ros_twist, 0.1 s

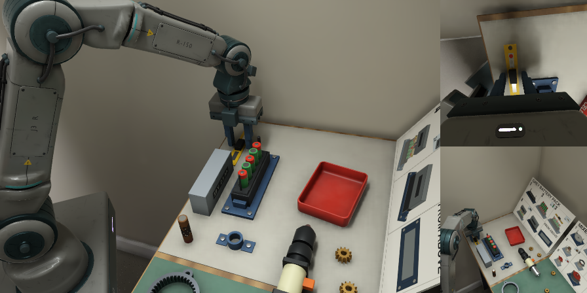R 524 147 18, 0 -1 -100, 81 -58 1, 34. Camera 385 -561 604, 10 77 -63, 97 -23 -13

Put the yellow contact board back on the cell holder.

twist: {linear: {x: -0.003, y: -0.002, z: -0.002}, angular: {x: 0.00, y: 0.00, z: 0.00}}
gripper: {position: 0.034}
